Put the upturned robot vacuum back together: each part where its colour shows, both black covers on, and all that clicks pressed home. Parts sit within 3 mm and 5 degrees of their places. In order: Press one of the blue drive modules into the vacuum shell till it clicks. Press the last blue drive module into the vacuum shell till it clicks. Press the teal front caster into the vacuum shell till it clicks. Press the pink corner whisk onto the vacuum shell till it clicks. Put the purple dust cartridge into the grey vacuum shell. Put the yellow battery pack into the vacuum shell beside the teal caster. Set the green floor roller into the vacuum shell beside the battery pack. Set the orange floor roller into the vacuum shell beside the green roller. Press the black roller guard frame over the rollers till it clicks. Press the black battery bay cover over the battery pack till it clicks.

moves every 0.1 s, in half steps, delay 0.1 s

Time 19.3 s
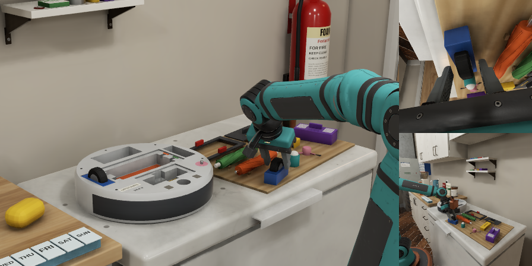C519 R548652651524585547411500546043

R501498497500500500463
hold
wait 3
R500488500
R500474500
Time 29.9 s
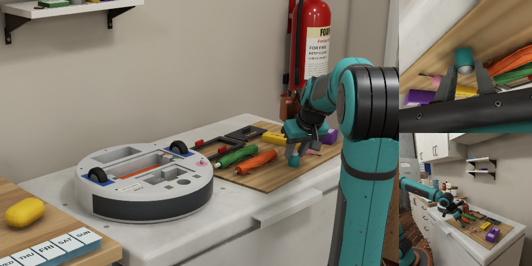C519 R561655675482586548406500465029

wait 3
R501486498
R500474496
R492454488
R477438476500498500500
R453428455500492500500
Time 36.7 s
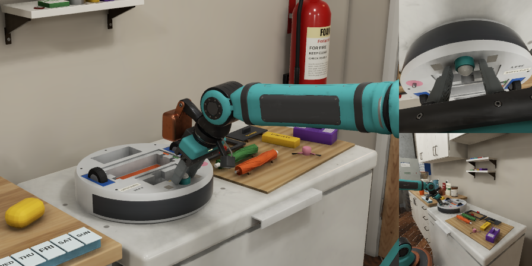C519 R487642605460586532438500422043

R533442532500502500500
R558454561500508500500
R580468585502514499500
R596482603502518499500
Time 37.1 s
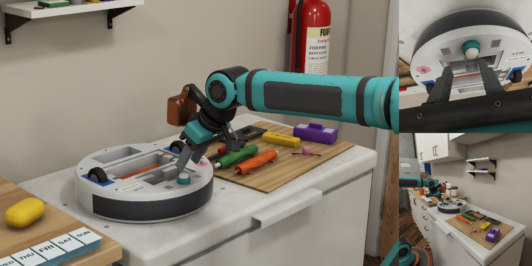C519 R491634609460586532437500422043

R604492611502520499500
R609500615503522500500
R609504615503522500503
R610508616503522500500
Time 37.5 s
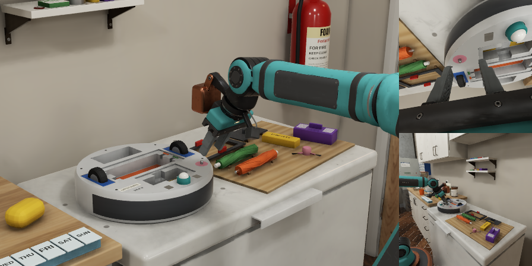C519 R506632625463586535430500428043

R609510617501522499500
R610514617501522499500
R610516614501522498500
R611520614503522500500
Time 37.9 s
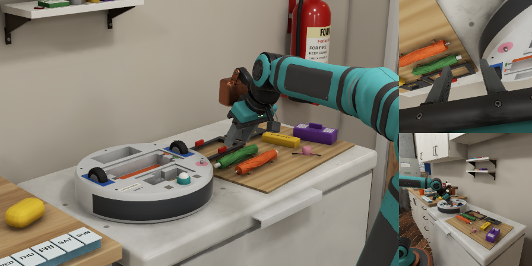C519 R522633642467586540423500437046

R610522613503522500500
R609524615503522500500
R610526615501522498500
R609528614500522500500
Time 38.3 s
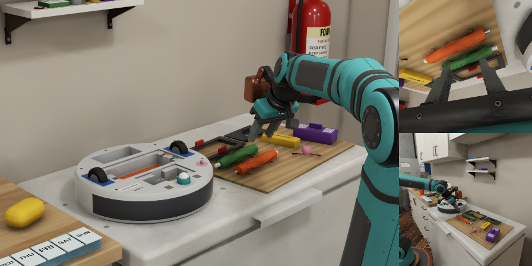C519 R538636660471585544416500445046

R610530612500522500500
R609534611503520499500
R607538610503520499500
R604544609503520499500
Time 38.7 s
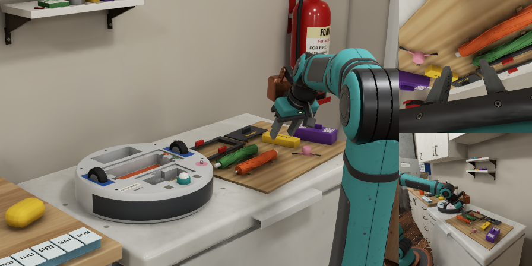C519 R554641677476585546411499455046

R598550602501520498500
R580554581
R558552559
R534538533
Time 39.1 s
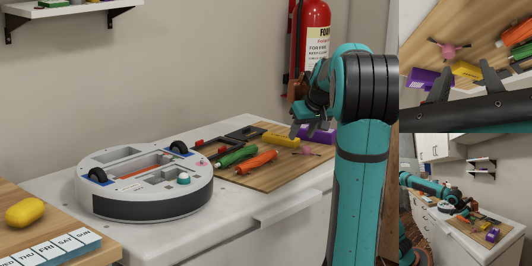C519 R569648693481585549407500464046

hold
hold
hold
hold
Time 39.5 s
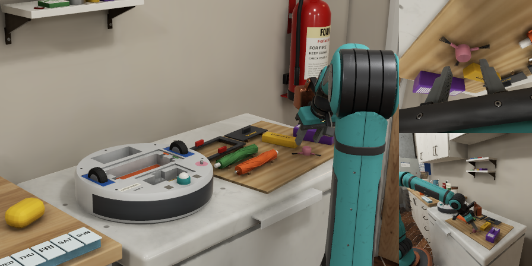C519 R573653697482585549406500465046

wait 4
R499496497
hold
hold
R499508497
R499520497
R499528497
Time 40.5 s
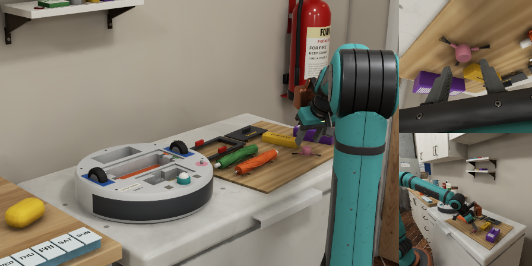C519 R573653697482585549406500465046

R499528497502500501500
R501518498
hold
hold
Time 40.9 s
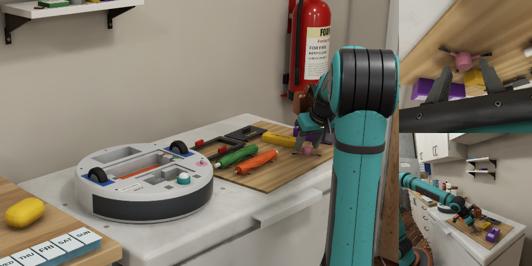C519 R573657697482585550406500465046

R501498498500500500460
R499498497500500500460
R499498497500500500466
hold
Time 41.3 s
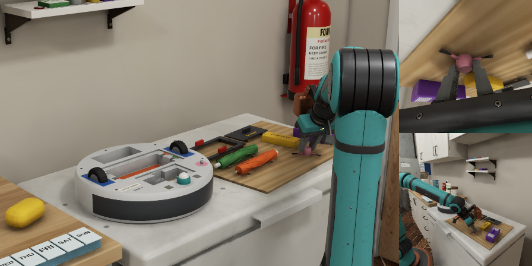C519 R573658697482585550406500465025

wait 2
R501486498
R499474497
R491452490
R478436479
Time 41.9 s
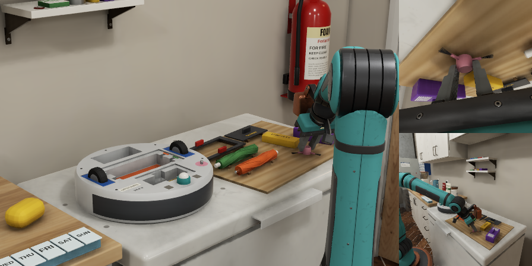C519 R573657697482585550406500465024

R454424457500502500500
R429420437
R410426422500504500500
R398436412
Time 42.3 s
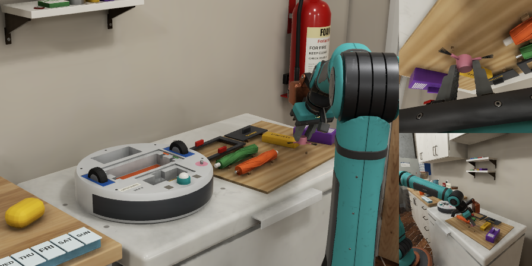C519 R569649694482585550406500465024

R392450406501504503500
R388458403501504503500
R386464401
R384470399499504502500
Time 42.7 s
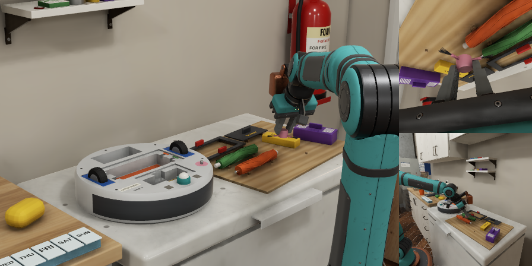C519 R552639679483585551405501468024

R384474398
R384478399
R384482397499502502500
R385486400499504502500
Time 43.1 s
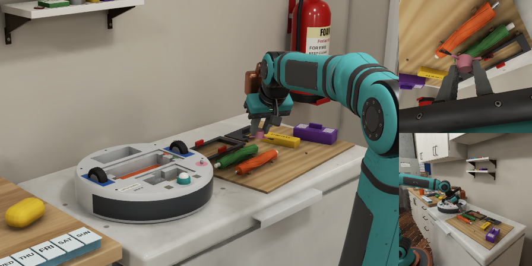C519 R534634664484585551405500470024

R383490398
R384496399499504502500
R384502400
R390508405499502502500
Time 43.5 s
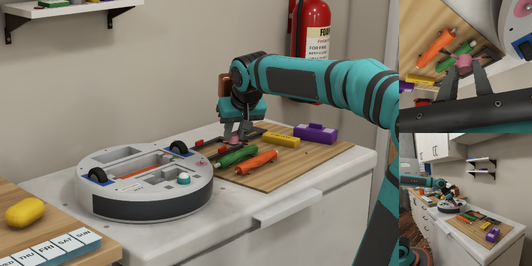C519 R519633651485584551404500472024

R407516419
R428522438
R455520460
hold
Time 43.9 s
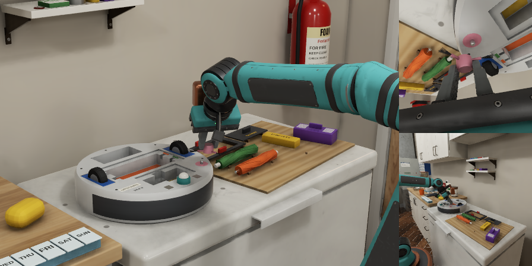C519 R501635636485584552404500473024

hold
hold
R501500498500502500500
hold
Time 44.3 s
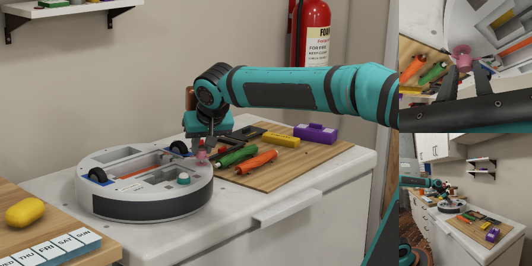C519 R498637634485584552404499473024

hold
hold
R502504499500498500500
R502512499
R502520499502498501500
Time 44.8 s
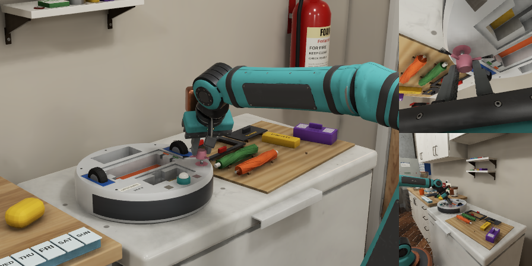C519 R498637634485584552404500473024

R502526499
R502528501
R499530504
R498534506
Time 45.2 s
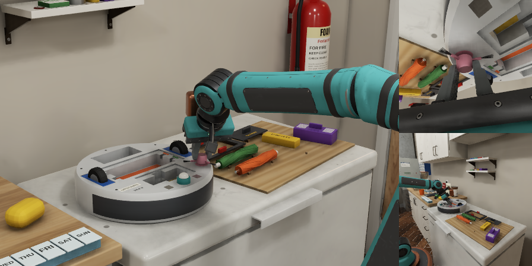C519 R498640634485584552404500473024

R498538508
R498536508
hold
hold
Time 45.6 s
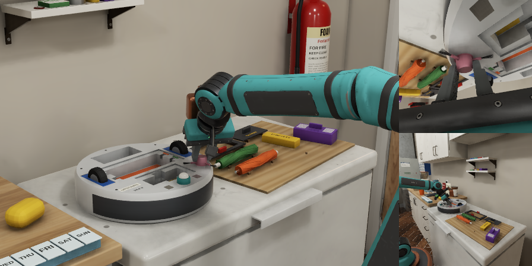C519 R498641634484583554404499472025

hold
R499518502
R501504498
R501498496
R501496496
R501494496
